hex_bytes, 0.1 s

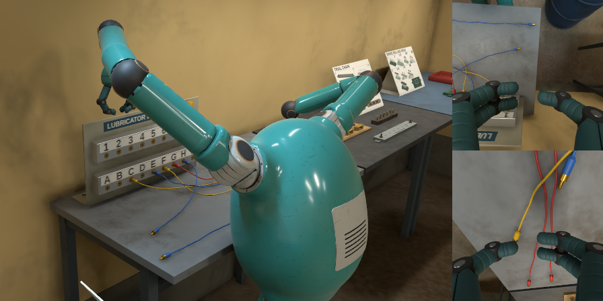R 313 792 1944, 18 97 14, -64 0 77, 24, tips 0 -21 129, 12 20 131, -12 20 131. L -291 476 1489, 10 99 -9, -66 -1 -75, 24, tips 0 22 129, 12 -20 130, -12 -20 130. Base. Camera 861, 2 36 93, 100 -5 0

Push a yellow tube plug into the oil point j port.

7677B08838308068E1CEE800800800800800800800800800800800800800800800CF9800800800800800800800800800800800800
